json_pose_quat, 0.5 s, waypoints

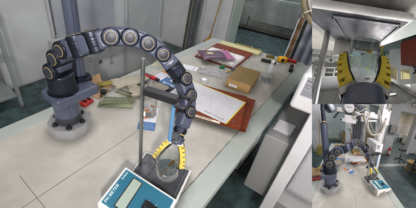R 458 79 84, 20 -72 -67, 96 27 -1, 64. Camera 735 -352 656, -52 64 -57, 75 66 6
{"arm": {"position": [0.458, 0.079, 0.084], "rotation": [0.323, 0.550, 0.729, -0.248], "gripper": 0.064}}

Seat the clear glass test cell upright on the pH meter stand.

{"arm": {"position": [0.457, 0.080, 0.081], "rotation": [0.326, 0.550, 0.728, -0.248], "gripper": 0.054}}
